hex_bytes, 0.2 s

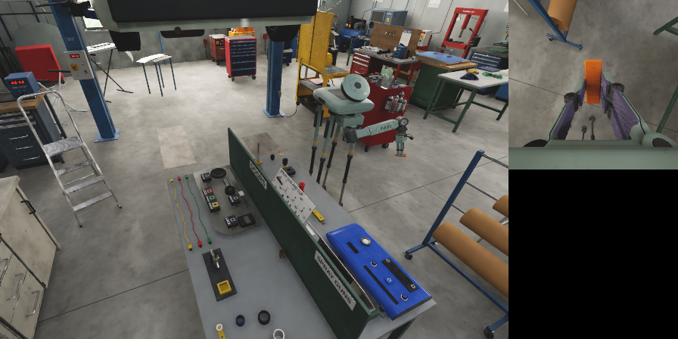R 1127 1067 1676, 19 95 -26, -74 -4 -67, 25. Base. Camera 1317, 0 59 81, 100 0 0

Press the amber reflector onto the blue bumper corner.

800800800800800800DBCB2790F6EA
